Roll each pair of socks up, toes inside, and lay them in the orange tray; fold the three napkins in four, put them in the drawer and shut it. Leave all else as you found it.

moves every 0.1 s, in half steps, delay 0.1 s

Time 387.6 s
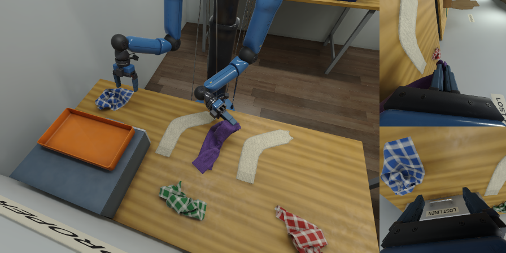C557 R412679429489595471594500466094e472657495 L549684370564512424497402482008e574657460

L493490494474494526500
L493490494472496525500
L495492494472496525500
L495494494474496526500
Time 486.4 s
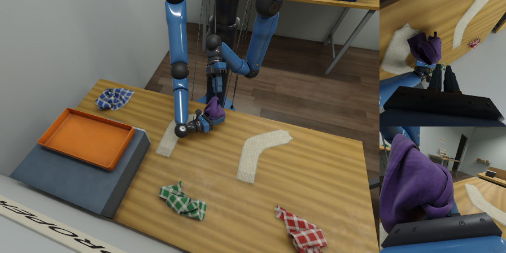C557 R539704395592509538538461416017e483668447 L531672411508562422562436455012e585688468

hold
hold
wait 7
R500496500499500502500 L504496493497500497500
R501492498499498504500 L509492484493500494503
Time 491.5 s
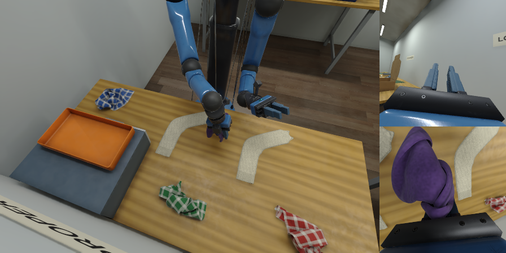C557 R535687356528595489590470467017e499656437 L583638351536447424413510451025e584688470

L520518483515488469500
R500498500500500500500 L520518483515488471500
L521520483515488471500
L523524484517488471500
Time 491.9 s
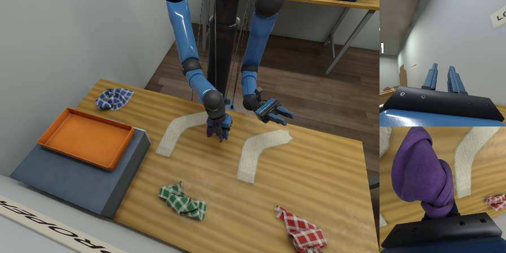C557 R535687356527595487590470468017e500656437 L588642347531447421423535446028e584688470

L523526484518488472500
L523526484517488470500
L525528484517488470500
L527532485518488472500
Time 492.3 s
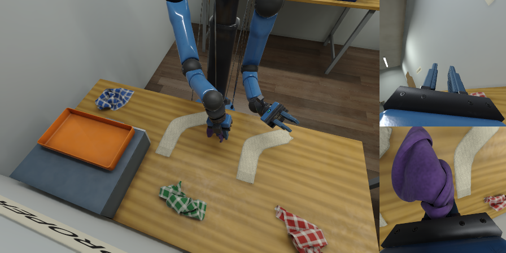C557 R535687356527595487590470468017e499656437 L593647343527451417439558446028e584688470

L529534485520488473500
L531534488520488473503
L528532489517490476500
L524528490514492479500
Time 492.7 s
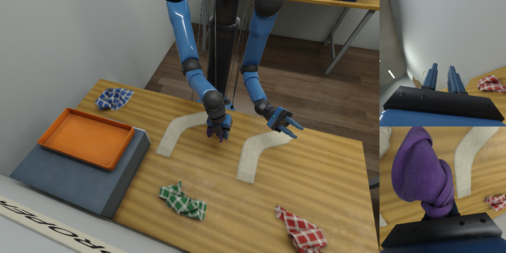C557 R535687356527595487590470468017e499656437 L599655340525458413459577451028e583688470

L516520494511494484500
L509512496507496491500
L504506499503498497500
hold
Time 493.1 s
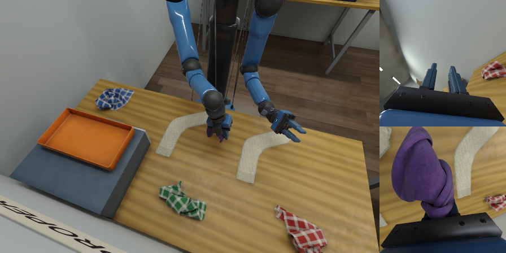C557 R535687356527595487590470468017e499656437 L603659338524462411471585456031e583688470

hold
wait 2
R502502501
R504504499
R511510499
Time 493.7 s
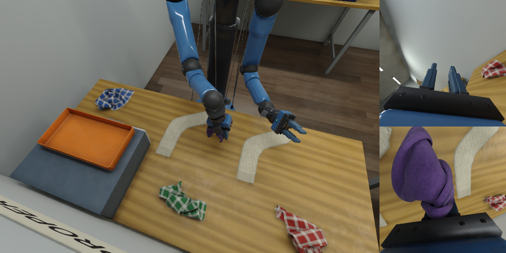C557 R535687356527595487590470468017e500656437 L603660338525463411471585456031e583688470

R517514499
R521516500
R523518498
R524520496
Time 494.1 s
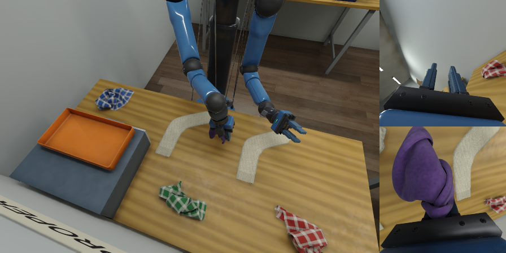C557 R538690355527595487590470468017e501656437 L603660338525463411471585456031e583688470

R523520498
R523520498
R523520498
R523520498
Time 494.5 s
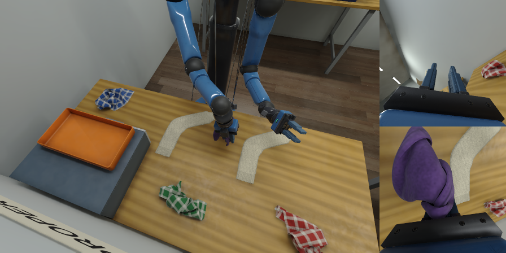C557 R543695355527595487590470468017e503655437 L603660338525463411471585456031e583688470

R523520498
R519520499499500502500
R514520502503500505500
R505522504504500509500
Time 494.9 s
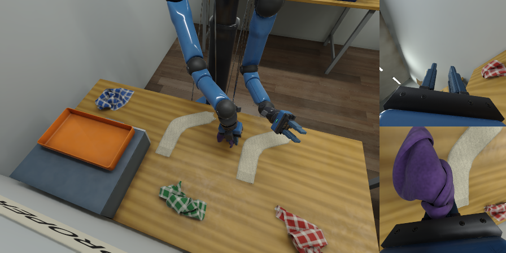C557 R548699354527596487590471468017e506654437 L603660338525463411471585456031e583688470

R496522507506498514500
R488522511508498517500
R484520512507500519500
R482522512509500519500
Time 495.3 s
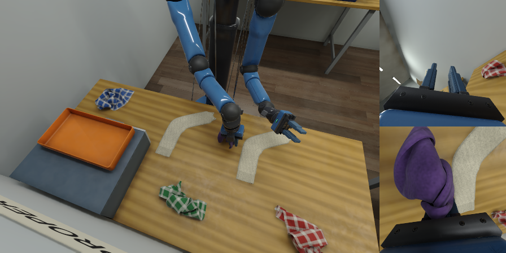C557 R548704356518598492592481467017e509650435 L603660338525463411471585456031e583688470

R480522511509500519500
R480520513508500521500
R479520515508498521500
R476516512507498521500
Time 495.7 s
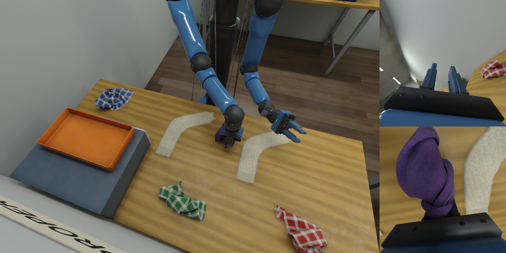C557 R544709358503600498594497466017e511646433 L603660338525463411471585456031e583688470

R473514513505500520500
R473514513503500520500
R475516514503500520500
R478514510503500518500
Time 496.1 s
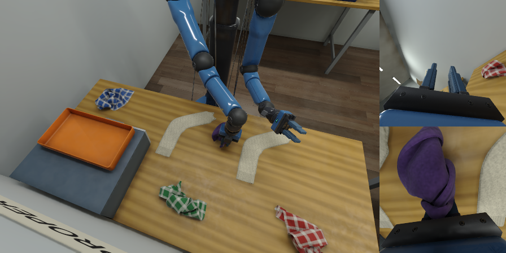C557 R538713361488599502594512467017e513644433 L603660338525463411471585456031e583688470

R483512508502500513500
R490510505502500509500
R495508503
hold
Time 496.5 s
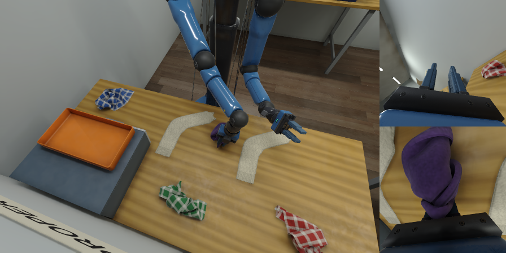C557 R534716363478597504592522467017e515642432 L603660338525463411471585456031e583688470

R499500502
hold
hold
hold
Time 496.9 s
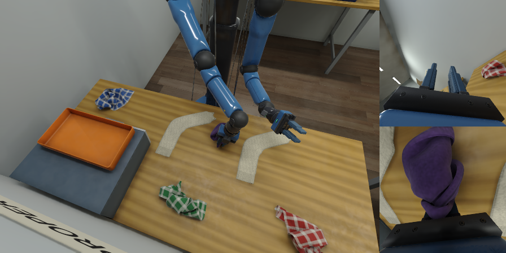C557 R534717363478597503592522467017e515642432 L603660338525463411471585456031e583688470

R500500500500500500510
R500500500500500500507
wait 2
R500498500500500500507
hold
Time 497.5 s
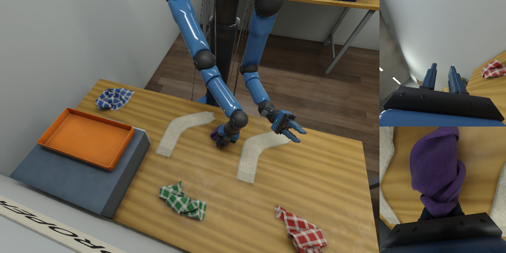C557 R534717363478597503592522467027e515642432 L603660338525463411471585456031e583688470

hold
hold
R500500500500500500497
R500500500500500500497
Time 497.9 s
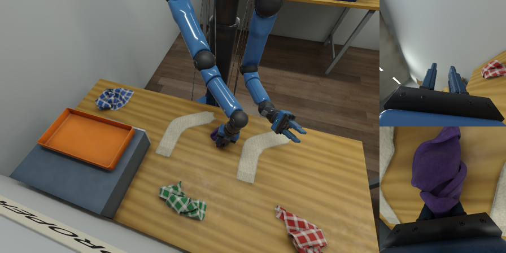C557 R534717363478597503592522467032e515642432 L603660338525463411471585456031e583688470

hold
hold
hold
hold
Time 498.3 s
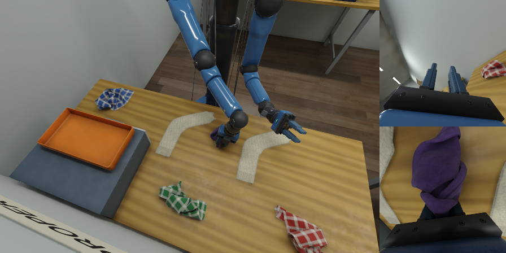C557 R534717363478597503592522467029e515642432 L603660338525463411471585456031e583688470

R499498502500500500510
R499496502
R500490500500500500503
R500478500
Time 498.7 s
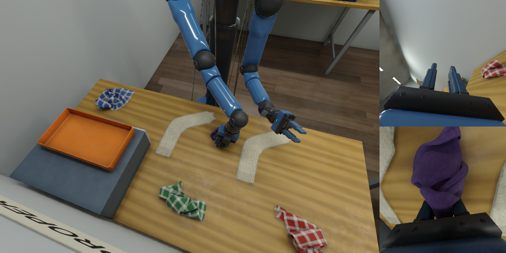C557 R534716363478597503592522467039e515642432 L603660338525463411471585456031e583688470

R500464500
R499454502
R499448502500500500504
R497448503
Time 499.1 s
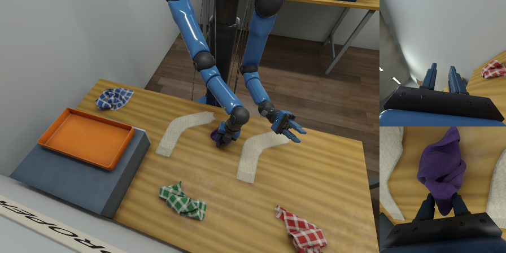C557 R534709363478597503592522467042e514645433 L603660338525463411471585456031e583688470

R492452506499500498505
R483460510497500495500
R472470517494500492505
R465476521491500487500
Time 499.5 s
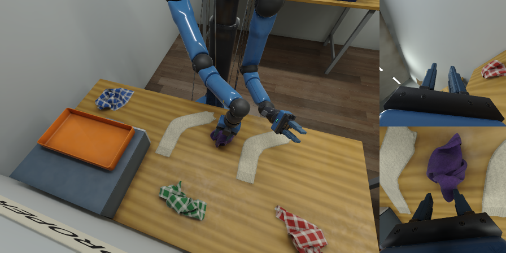C557 R533699364480598502592520467051e512649436 L603660338525463411471585456031e583688470

R462480524491500487504
R461480526491500487500
R469486520493500490500
R483494508495500494500
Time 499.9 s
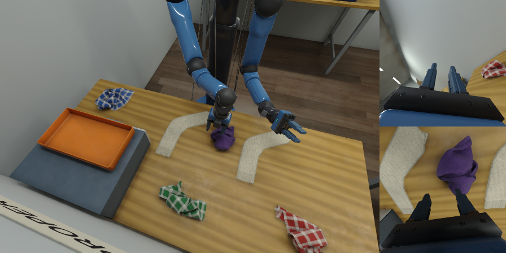C557 R525694369490599495594508466060e504661443 L603660338525463411471585456031e583688470

R496498501
hold
hold
hold
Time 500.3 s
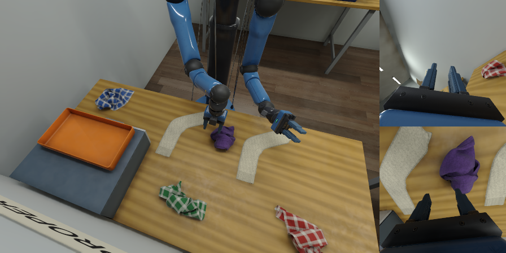C557 R522693370492599493594505466060e502663445 L603660338525463411471585456031e583688470

hold
hold
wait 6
R500498500 L500498500
R500490500e500490500 L500490500e500490500
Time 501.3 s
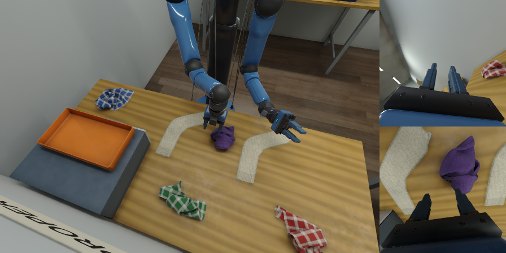C557 R522693370492599493594505466060e502663445 L603660338525463411471585456031e583688470

R500476500e500476500 L500474500e500474500
R500460500e500462500 L500460500e500462500
R499450502e501456498 L499450502e500458500
R499448502e501456498 L499446502e500458500
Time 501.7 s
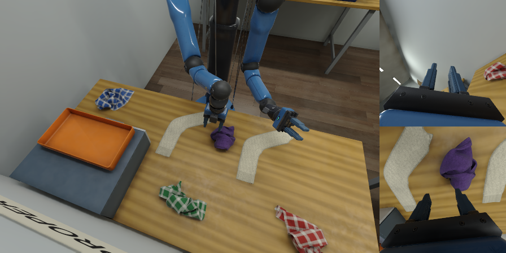C557 R522687370492599493594505466060e503658445 L603653338525463411471585456031e583683470

R500456500e501458498 L500456500e500460500
R500458500e500458500 L500460500e500460500
R500460500e500458500 L500460500e500458500
R500460500e500458500 L500458500e500458500
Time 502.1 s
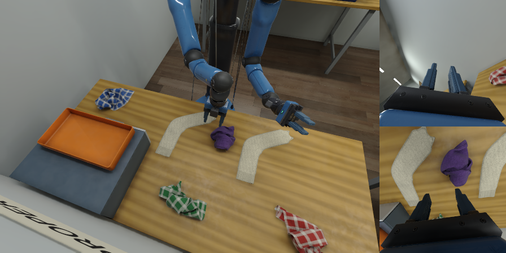C557 R522676370492599493594505466060e503649444 L603643338525463411471585456031e583674470

R499460502e500460500 L499458502e500458500
R499464502e499462502 L499464502e499460502
R500478500e499470504 L500478500e499466502
hold
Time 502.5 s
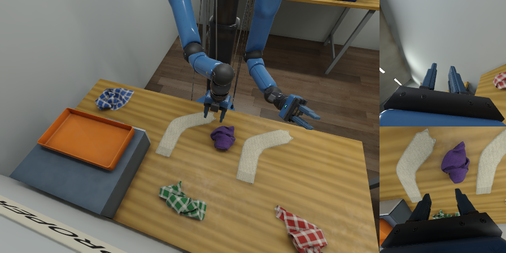C557 R522668370492599493594505466060e503640445 L603635338525463411471585456031e583665470

hold
L500500500
hold
hold
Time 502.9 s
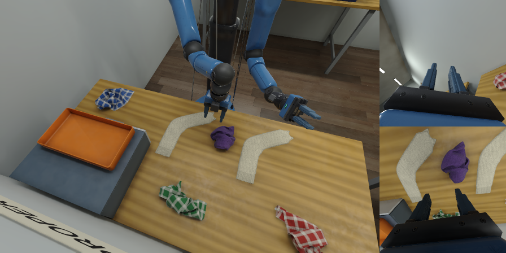C557 R522668370492599493594505466060e502638445 L603635338525463411471585456031e583663470

B501500502
B502499510
B505499522
B509498535
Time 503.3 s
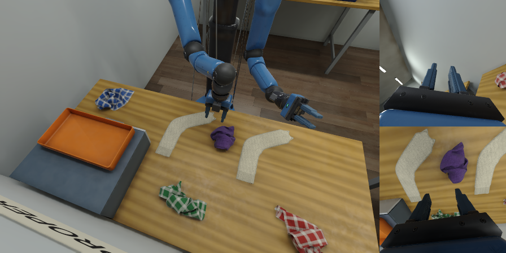C557 R525668369492599493595505468060e503638444 L606635339526463411472585456031e583663470

B512498546
B514497556
B516497563
B517497569
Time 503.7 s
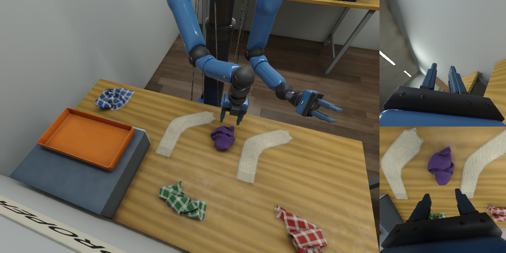C557 R542668364493599492598505483060e509638436 L627635346539463416479585452031e585663472

R501498502 B518497574
B518497576
B519497576
R500500500 B518497573
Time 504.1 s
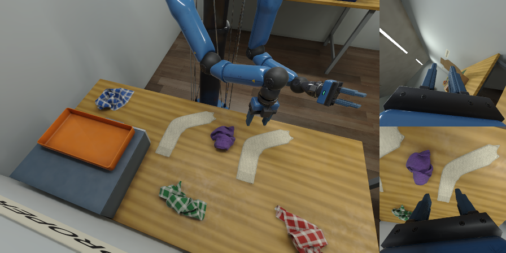C557 R570668361496599490600505505060e521638424 L657635363557463427490585449031e587663476

B517497569
B515498563
B514498555
B511498545
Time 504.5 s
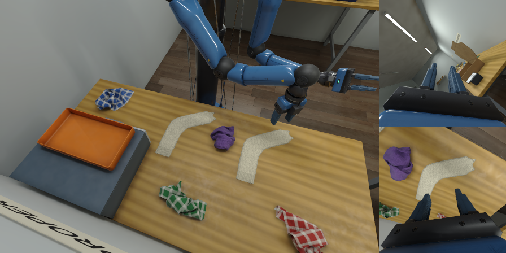C557 R596668364497599490597505525060e535638415 L680635383571463440501585448031e589663480

B508498535
B505499522
B503499510
hold
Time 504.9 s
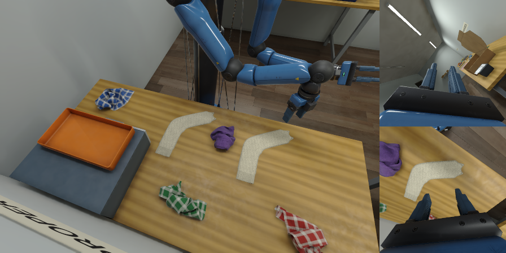C557 R607668367498599489594505534060e544638411 L690635394576463447505585448031e589663482

hold
hold
hold
hold
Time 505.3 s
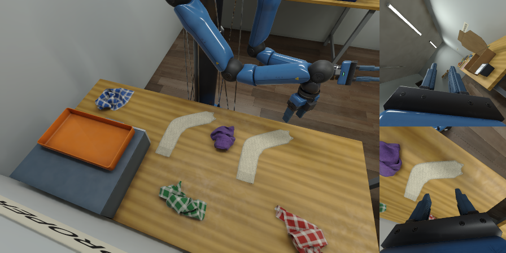C557 R607668367499599489594505534060e544638411 L689635394576463447506585448031e589663482

B500500497
B498499484
B495498466
B493498452
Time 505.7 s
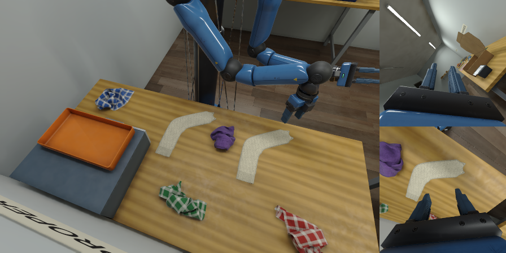C557 R603668365498599489595505531060e542638411 L687635389574463444504585448031e589663481

B493498447
B494498452
B496498466
B498500485
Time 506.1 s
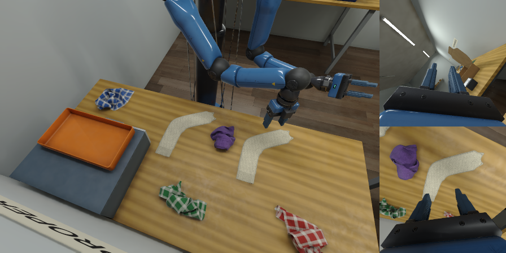C557 R582668358497599490598505517060e530638413 L668634370565462434496585448031e587663476

hold
hold
hold
hold
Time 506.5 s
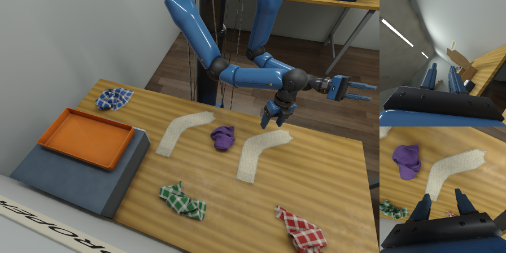C557 R582668358496599490599505515060e528638414 L668635369565463433495585448031e587663475

hold
hold
hold
hold
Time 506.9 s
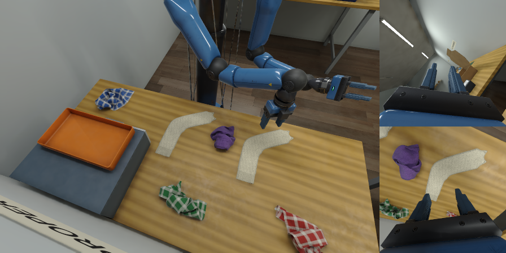C557 R581668358497599490599505515060e528638414 L667634368564463433495585448031e587663475

R497502497500502500520 L494502492502502499500
R488504492500502500518 L480506482506506500500
R475508487500504500500 L462510464511514497500
R464510481500508500516 L446514449516520496500
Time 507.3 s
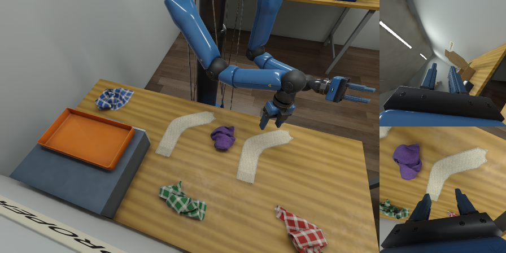C557 R580669357496599490599505514060e527639414 L665636366562465430494587451031e587663475

R457514477502510499500 L431520436520524495500
R451516474502512499500 L419522433523526494500
R449516475500512500500 L412524435523528492500
R450514477500512500496 L413522442521528492500
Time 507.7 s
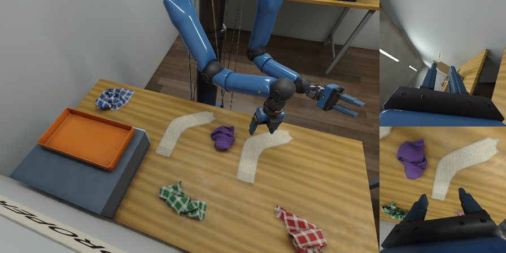C557 R570672351496600491600504506076e522641412 L649640352546474415490594466031e587663474

R461512483500510500500 L429518457517522492500
R472508488500506500500 L448512472512518495500
R476506491500504500500 L456508479509514496500
R477506491500506500500 L458508480508514494500
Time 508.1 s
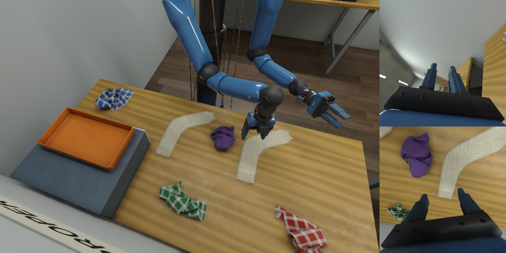C557 R562675348496600492600504500072e518643411 L635644343532483407491597479031e588663472

R472510490502508501500 L448514477510516493500
R458514486502510501497 L423520470515524492500
R449516483500510500496 L406524467518528488500
R445516482501512498500 L400524471518530487500
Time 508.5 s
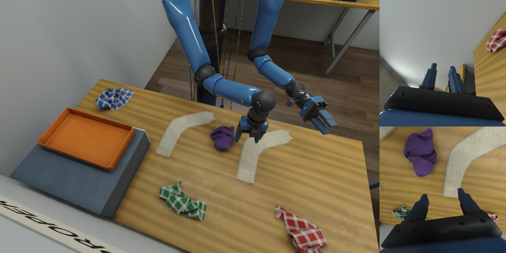C557 R554677345495600493600504494071e514644411 L621648337516490402494599489031e588663471

R444516484501512498500 L402526478517530484500
R443516488500512500500 L405526483515528484500
R445514490502514501496 L406528488516528482500
R445514490502514501500 L410528493516528480500
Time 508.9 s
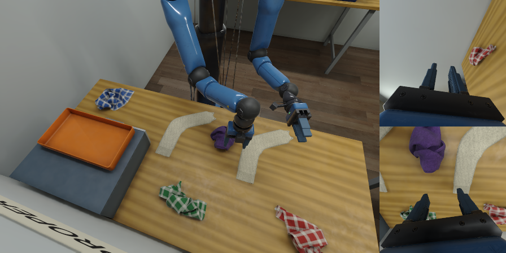C557 R542681342496600494599503484064e508647411 L600654332495502400505600502031e589663469

R443516490500512500500 L413530498514528479500
R442516492500512500500 L416530503515526477500
R443516496501514498495 L419530506515526477500
R443514496501514498500 L421530508513526477500
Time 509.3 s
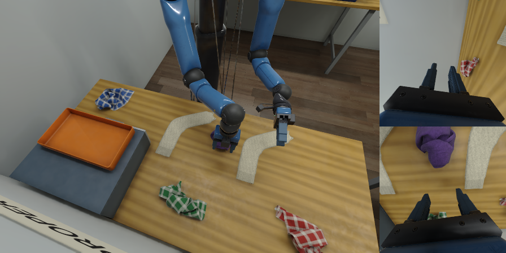C557 R530684340496600495597503475059e502649412 L581661332477516404523597510031e588663468

R442514498502512501500 L423532513513526477500
R444514500502512501500 L427532516513526477500
R443514502500514500496 L430532519511526476500
R443516502501514498500 L431532524511526476500
